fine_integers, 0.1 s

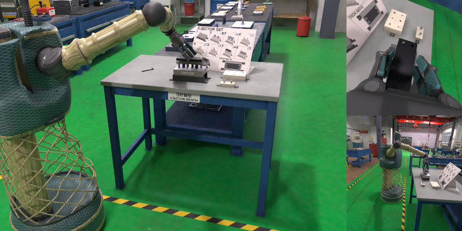R 855 -359 154, 32 -59 -74, -88 -47 0, 56. Base. Camera -621 -1765 706, 62 66 -42, 72 -69 -3
85514,-35878,15446,22523,-13520,8699,5580,0,0,0

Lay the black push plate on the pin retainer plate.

85419,-35694,15285,22539,-13507,8701,4590,3,0,5
